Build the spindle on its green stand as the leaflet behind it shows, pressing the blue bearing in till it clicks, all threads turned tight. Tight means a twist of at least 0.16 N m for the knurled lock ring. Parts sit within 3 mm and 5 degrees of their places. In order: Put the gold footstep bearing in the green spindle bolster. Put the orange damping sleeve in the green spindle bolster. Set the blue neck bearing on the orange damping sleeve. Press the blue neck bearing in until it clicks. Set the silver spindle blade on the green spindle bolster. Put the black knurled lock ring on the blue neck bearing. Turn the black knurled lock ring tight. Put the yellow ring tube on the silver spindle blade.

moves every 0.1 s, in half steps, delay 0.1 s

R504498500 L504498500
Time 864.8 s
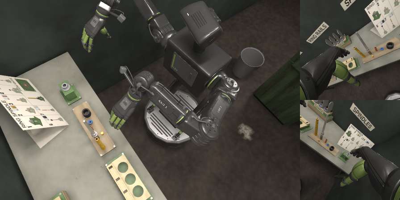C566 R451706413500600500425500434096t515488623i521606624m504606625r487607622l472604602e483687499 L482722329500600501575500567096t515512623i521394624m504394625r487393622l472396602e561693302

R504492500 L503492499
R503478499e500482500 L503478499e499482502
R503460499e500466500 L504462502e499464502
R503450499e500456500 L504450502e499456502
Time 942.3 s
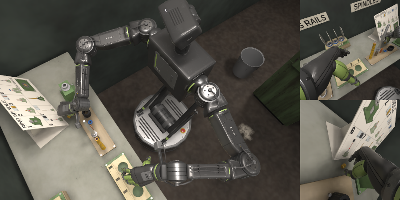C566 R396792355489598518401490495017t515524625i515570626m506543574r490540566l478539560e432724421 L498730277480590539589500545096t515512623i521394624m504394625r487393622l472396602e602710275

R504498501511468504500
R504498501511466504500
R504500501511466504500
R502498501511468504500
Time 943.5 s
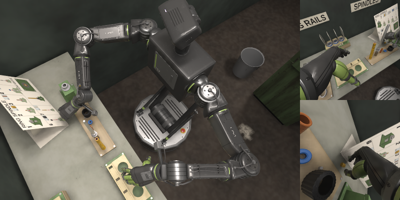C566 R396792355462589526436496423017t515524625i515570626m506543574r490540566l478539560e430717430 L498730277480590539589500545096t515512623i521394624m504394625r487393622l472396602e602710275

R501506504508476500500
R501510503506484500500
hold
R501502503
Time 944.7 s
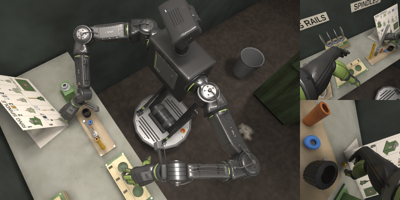C566 R396794355458587525449500414017t515524625i515570626m506543574r490540566l478539560e429716432 L498730277480590539589500545096t515512623i521394624m504394625r487393622l472396602e602710275

R499522497
R500516500
R501508503
R501502503
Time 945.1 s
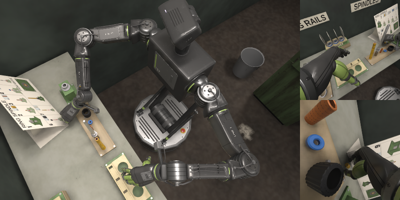C566 R395799354458587525449500414017t515524625i515570626m506543574r490540566l478539560e430719430 L498730277480590539589500545096t515512623i521394624m504394625r487393622l472396602e602710275

hold
Rt500505500i500494500
hold
Rt500505500i500493500
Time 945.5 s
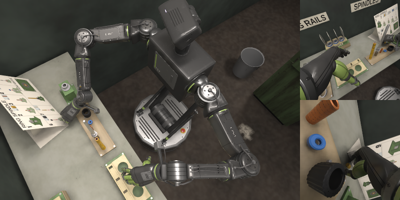C566 R395799355458587525449500414016t515525625i515568626m506543574r490540566l478539560e430720430 L498730277480590539589500545096t515512623i521394624m504394625r487393622l472396602e602710275

Rt500505500i500493500
Rt500505500i501493500
Rt500505500i501492500
Rt501501500i501495499
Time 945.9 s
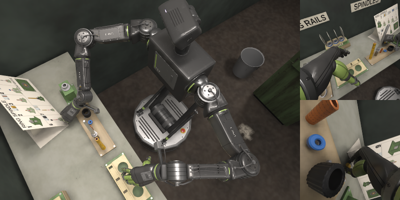C566 R395799354457587525449500414005t515532625i515561627m506544574r490540566l478539560e430720430 L498730277480590539589500545096t515512623i521394624m504394625r487393622l472396602e602710275

Rt501506498i502491497m500500499r500500499l501500499
Rt501511496i502487495m500500497r500500497l501500497
Rt501515495i502486495
R501498504m500500497r500500497l501500497
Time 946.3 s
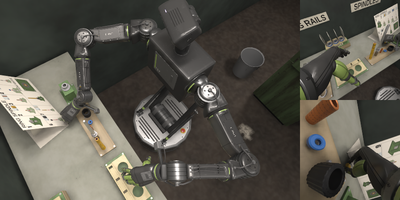C566 R395799354458587525449500414004t515532624i516559626m506544572r490540564l479539558e430720430 L498730277480590539589500545096t515512623i521394624m504394625r487393622l472396602e602710275

R501490504t501512496i502488495m500500497r500500497l501501497
R499476502t501511497i502489496m500500497
R499460502t501507498i501493498m500500497r500500497l500500498
R499452502i501494498m500500497l500501498e498470508
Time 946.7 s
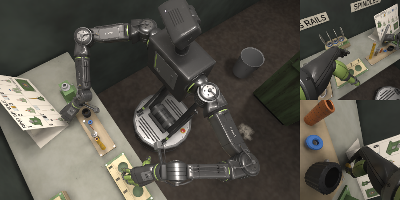C566 R395796355458587525449500414004t515532624i516559626m506544569r491540561l480540554e430718431 L498730277480590539589500545096t515512623i521394624m504394625r487393622l472396602e602710275

R500452500t501507498m500500497r499501498e498470506
R500458500l500501499e499476504
R501476503r499502499
hold
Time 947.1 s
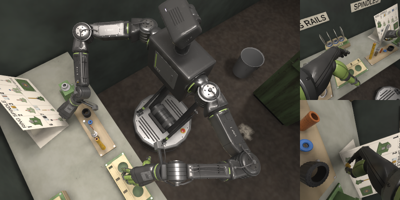C566 R396787354458587525449500414005t515532624i516559626m506544566r490541559l479541553e429713433 L498730277480590539589500545096t515512623i521394624m504394625r487393622l472396602e602709275

hold
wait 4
R503480509492502487500
R505460518483504474500
R505452523480504471500i501493498l500500501
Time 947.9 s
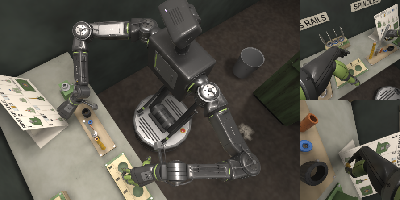C566 R396785355461589523448500414005t515532624i516559626m506544565r490542558l479541553e429711435 L498730277480590539589500545096t515512623i521394624m504394625r487393622l472396602e602709275

R506454521480502471500
R506454521479504468500m500500501
R504454520479504468500
R504456520479504468500
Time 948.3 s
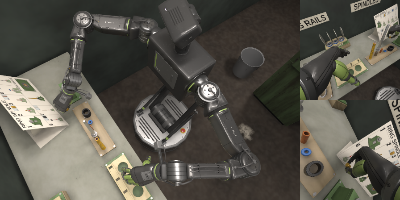C566 R398776359483598509446498416005t515532624i516559626m506544566r490542558l478541553e430708447 L498730277480590539589500545096t515512623i521394624m504394625r487393622l472396602e602709275

R506458521480504469500
R506458521480504469500
R504460522479504468500
R500464525479504468500
